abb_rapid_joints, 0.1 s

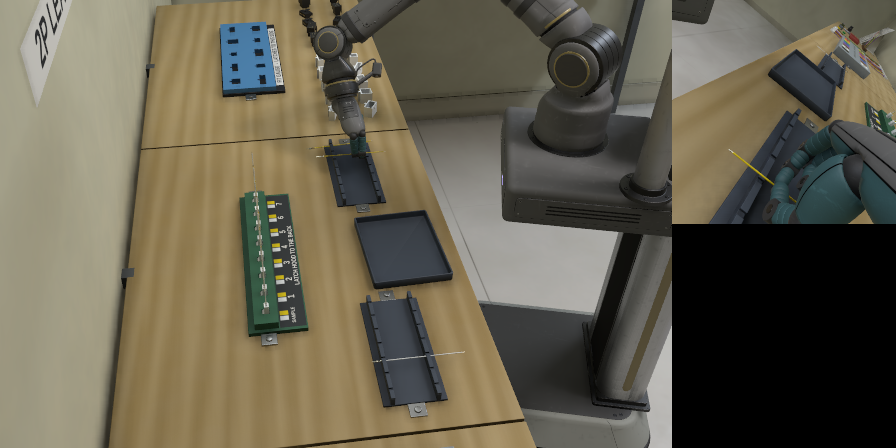R joints 31 50 37 89 6 66 -106, 448 66 822, -14 -4 -99, -27 96 0, 0, tips 15 34 90, 16 43 91, 6 36 58. Torso joints 502. Base. Camera 300 1287 1647, 12 -77 -63, -99 -16 0
MoveAbsJ [30.6,50.3,37.5,89.0,6.0,66.0,-105.7], vmax, fine, tool0;
g_MoveTo 0.0;
Set_thumb [14.7,33.5,89.9];
Set_index [16.3,42.6,91.1];
Set_middle [5.5,36.4,58.2];
Set_torso [502.3];
Set_base [0.0,0.0,0.0];

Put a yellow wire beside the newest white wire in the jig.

MoveAbsJ [27.6,49.6,36.8,83.3,8.1,71.9,-97.0], vmax, fine, tool0;
Set_thumb [14.8,36.1,88.5];
Set_index [16.8,40.0,89.6];
Set_middle [5.5,36.4,56.5];
